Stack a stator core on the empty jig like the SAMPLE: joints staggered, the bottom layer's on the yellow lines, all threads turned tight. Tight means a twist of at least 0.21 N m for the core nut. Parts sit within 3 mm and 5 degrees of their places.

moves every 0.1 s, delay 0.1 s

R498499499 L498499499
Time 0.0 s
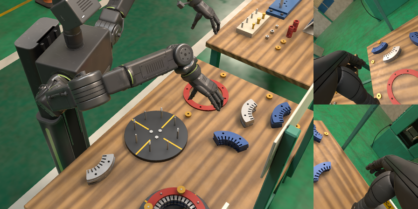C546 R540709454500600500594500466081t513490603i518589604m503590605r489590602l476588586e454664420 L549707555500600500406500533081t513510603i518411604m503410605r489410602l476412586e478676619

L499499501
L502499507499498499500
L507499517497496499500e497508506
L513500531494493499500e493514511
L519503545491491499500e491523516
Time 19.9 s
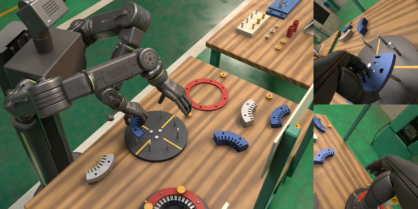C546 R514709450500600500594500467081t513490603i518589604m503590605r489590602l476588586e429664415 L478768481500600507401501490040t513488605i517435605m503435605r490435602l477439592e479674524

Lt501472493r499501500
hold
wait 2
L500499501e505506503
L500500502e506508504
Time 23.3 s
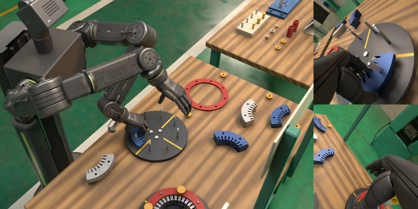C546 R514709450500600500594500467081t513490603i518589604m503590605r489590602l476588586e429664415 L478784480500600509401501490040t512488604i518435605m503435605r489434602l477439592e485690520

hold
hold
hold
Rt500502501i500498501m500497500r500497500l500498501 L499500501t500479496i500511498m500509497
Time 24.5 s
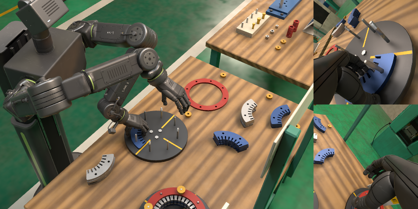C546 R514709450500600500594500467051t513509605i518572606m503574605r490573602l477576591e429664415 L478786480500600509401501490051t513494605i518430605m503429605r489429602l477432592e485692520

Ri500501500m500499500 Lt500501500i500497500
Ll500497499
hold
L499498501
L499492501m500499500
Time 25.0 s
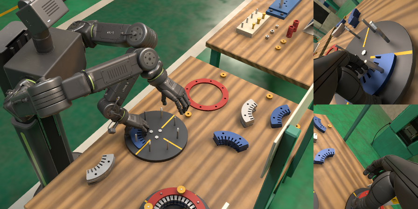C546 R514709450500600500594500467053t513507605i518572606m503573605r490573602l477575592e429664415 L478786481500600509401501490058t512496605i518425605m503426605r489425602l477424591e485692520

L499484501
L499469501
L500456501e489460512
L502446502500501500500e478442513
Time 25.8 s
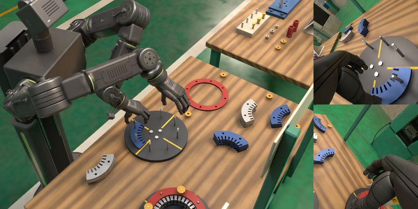C546 R514709450500600500594500467053t513507605i518572606m503573605r490573602l477575592e429664415 L480764482500600509400501492058t512496605i518425605m503425605r489425602l477424591e477669527

L551440550498516500500e494476604
L554443559498518500500
L551448563498519500500e491513621
L547461566498519500500e492536617
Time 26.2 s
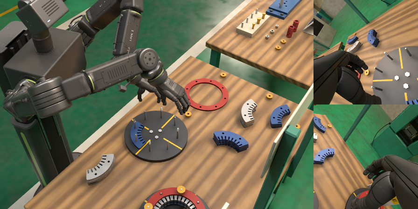C546 R514709450500600500594500467053t513507605i518572606m503573605r490573602l477575592e429664415 L495745495501600506400500507058t512496605i518425605m503425605r489425602l477424591e475659558

L544475568498519500500e491556610
L540488571498519500500e487574601
L536495574499519500500e478579590
L530499578499519500500e469581576
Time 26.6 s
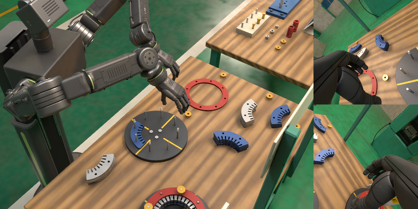C546 R514709450500600500594500467053t513507605i518572606m503573605r490573602l477575592e429664415 L510734516501600503404500529058t512496605i518425605m503425605r489425602l477424591e472674595

L525500580499519500500
L520500578499518500500
L515500573499517500500
L510500558500513500500
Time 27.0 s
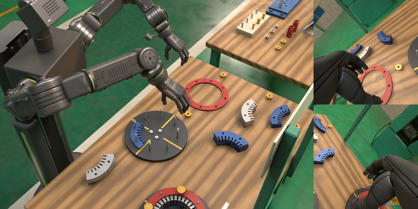C546 R514709450500600500594500467053t513507605i518572606m503573605r490573602l477575592e429664415 L519734541500600500412500548058t512496605i518425605m503425605r489425602l477424591e461698618

L505499541500510500500
L502499522
hold
hold
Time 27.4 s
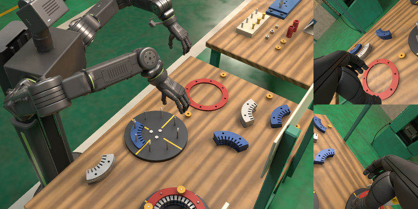C546 R514709450500600500594500467053t513507605i518572606m503573605r490573602l477575592e429664415 L522734557500600499419501559058t512496605i518425605m503425605r489425602l477424591e453709624

hold
hold
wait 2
R498499499 L498499498
R497499499
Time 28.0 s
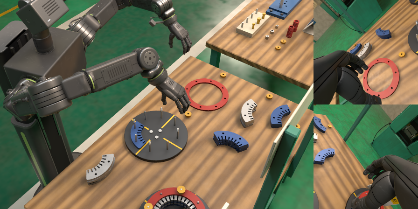C546 R514709450500600500594500467053t513507605i518572606m503573605r490573602l477575592e429664415 L523734558500600500419500559058t512496605i518425605m503425605r489425602l477424591e453709624

L498498498
hold
hold
hold
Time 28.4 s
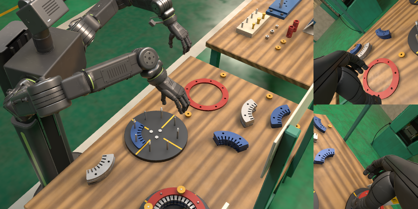C546 R514709450500600500594500467053t513507605i518572606m503573605r490573602l477575592e428664415 L522734558500600500419500559058t512496605i518425605m503425605r489425602l477424591e453709624

hold
R498501500501500500500
R496504503504500502500
R494508509509499504500e501503497
R491512516515499506500e501504496
R488515523521499508500e501506495
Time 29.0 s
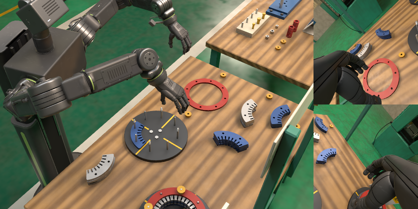C546 R514710451499600502594502467053t513507605i518572606m503573605r490573602l477575592e429664414 L522734558500600500419500559058t512496605i518425605m503425605r489425602l477424591e453709624

R485517529527499510500e502508493
R483516535533500512500e502511490
R482512540539502513500e502512488
R482506543545505515500e502514487
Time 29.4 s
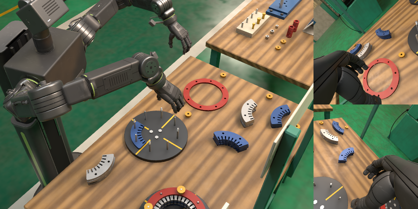C546 R509715461488595530594521471053t513507605i518573606m503573605r490573602l477575592e429666412 L522734558500600500419500559058t512496605i518425605m503425605r489425602l477424591e453709624

R484498544549509516500e501516486
R489489541553513518500e501518485
R496480535556518519500e501520484
R505473525558523521500e500521483
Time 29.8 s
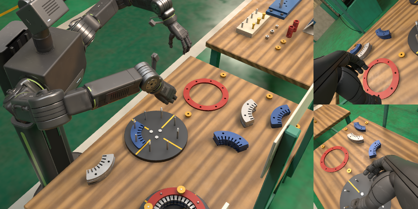C546 R504715477478565573586548483053t513507605i518573606m503573605r490573602l477575592e429670408 L522734558500600500419500559058t512496605i518425605m503425605r489425602l477424591e453709624

R515470512559529524500e499522482
R525471496559535527500e498523482
R534479479557539531500e497524482
R540491463554543535500e495524482
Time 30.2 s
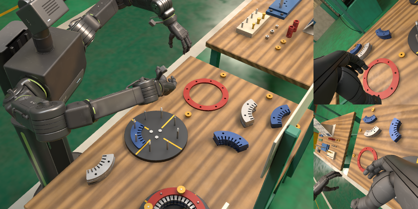C546 R508705484496503600568574501053t513507605i518573606m503573605r490573602l477575592e429677403 L522734558500600500419500559058t512496605i518425605m503425605r489425602l477424591e453709624

R543507449551546539500e495524483
R543523438547548544500e496523485
R542539430546551548500e499522488
R540549424546553553500e501520492
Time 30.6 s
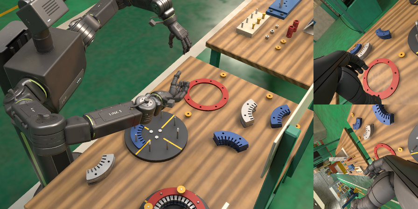C546 R524703470551459575539589523053t513507605i518573606m503573605r490573602l477575592e427684397 L522734558500600500419500559058t512496605i518425605m503425605r489425602l477424591e453709624

R538556419548556557500e507517498
R533557419553560561500e512515503
R525550427558563560500e519512510
R514541441562565559500
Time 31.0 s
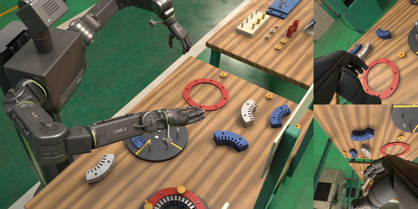C546 R537717446595475519512585551053t513507605i518573606m503573605r490573602l477575592e428690396 L522734558500600500419500559058t512496605i518425605m503425605r489425602l477424591e453709624

R503532460564564556500
R493522482563560552500
R486512501559553548500
R482503514553545544500
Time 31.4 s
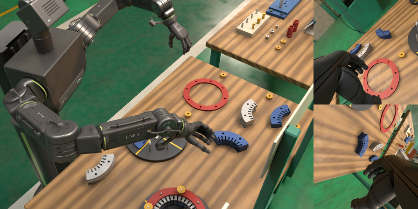C546 R541734425571556458524536590053t513507605i518573606m503573605r490573602l477575592e436693400 L522734558500600500419500559058t512496605i518425605m503425605r489425602l477424591e453709624

R481497521546537539500
R483493523538529533500
R485491520530521526500
R488491516522514519500
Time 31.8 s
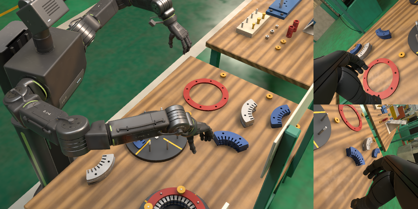C546 R534736431519596480556506582053t513507605i518573606m503573605r490573602l477575592e442695406 L522734558500600500419500559058t512496605i518425605m503425605r489425602l477424591e453709624

R492494510514509512500
hold
R497499501503502502500
R498499500
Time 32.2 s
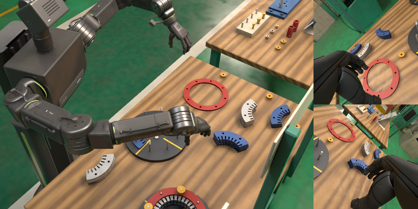C546 R531734436500600499566501575053t513507605i518573606m503573605r490573602l477575592e444696408 L522734558500600500419500559058t512496605i518425605m503425605r489425602l477424591e453709624

hold
hold
R498506499
R498514499500499500500
R498529499e502513498
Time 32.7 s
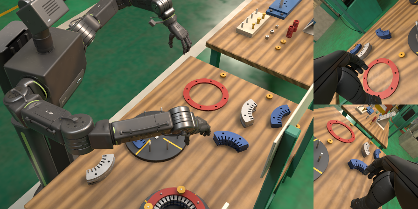C546 R531734436500600500567500574053t513507605i518573606m503573605r490573602l477575592e444696408 L522734558500600500419500559058t512496605i518425605m503425605r489425602l477424591e453709624

R499541499e503518498
R498550499e501523496
R498554499e502525497
R498556500
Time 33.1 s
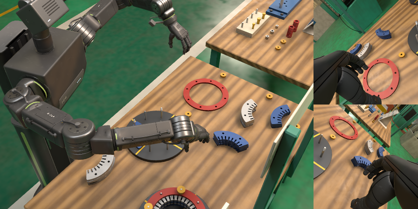C546 R531744436500600500566500575053t513507605i518573606m503573605r490573602l477575592e444701407 L522734558500600500419500559058t512496605i518425605m503425605r489425602l477424591e453709624

R498556500
R499556500
R499553500
R498544500
